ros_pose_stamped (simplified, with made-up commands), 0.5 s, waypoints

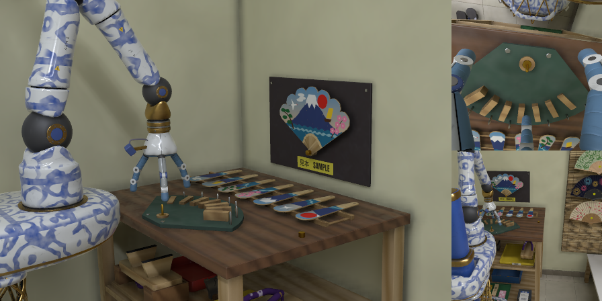R 337 -27 85, -1 -1 -100, 41 91 -1, 142, tips 0 -81 147, 70 41 147, -70 40 147. Base. Camera -391 -1358 473, 56 80 -19, 82 -58 -3
pose: {position: {x: 0.3368, y: -0.0268, z: 0.0854}, orientation: {x: -0.209, y: -0.978, z: 0.005, w: 0.002}}
gripper: {position: 0.1421}
thumb: {thumb_x: 0.0000, thumb_y: -0.0810, thumb_z: 0.1467}
index: {index_x: 0.0704, index_y: 0.0405, index_z: 0.1467}
middle: {middle_x: -0.0700, middle_y: 0.0403, middle_z: 0.1468}
base: {forward: 0.0000, left: 0.0000, turn_left: 0.000}

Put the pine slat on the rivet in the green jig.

pose: {position: {x: 0.3610, y: -0.0163, z: 0.0907}, orientation: {x: -0.196, y: -0.979, z: -0.005, w: -0.047}}
gripper: {position: 0.1236}
thumb: {thumb_x: 0.0000, thumb_y: -0.0689, thumb_z: 0.1469}
index: {index_x: 0.0601, index_y: 0.0344, index_z: 0.1467}
middle: {middle_x: -0.0598, middle_y: 0.0347, middle_z: 0.1468}
base: {forward: -0.0001, left: 0.0000, turn_left: 0.000}
